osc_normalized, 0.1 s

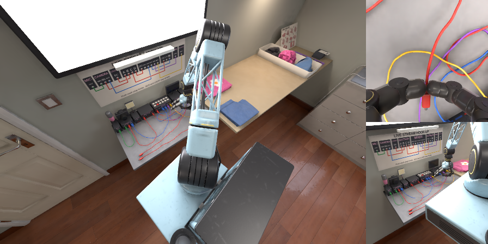R 534 -448 82, 4 1 -100, 78 63 3, 0, tips 0 -13 158, 30 125 156, 0 10 160, -30 125 157. Base. Camera -9 150 995, 41 -42 -81, -72 -69 0

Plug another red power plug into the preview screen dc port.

[0.065, -0.011, -0.009, 0.000, -0.015, 0.171, 1.00, 0.000, 0.000, 0.000, 0.000, 0.000, 0.000, 0.000, 0.000, 0.000, 0.000, 0.000, 0.000, 0.000, 0.000, 0.000]
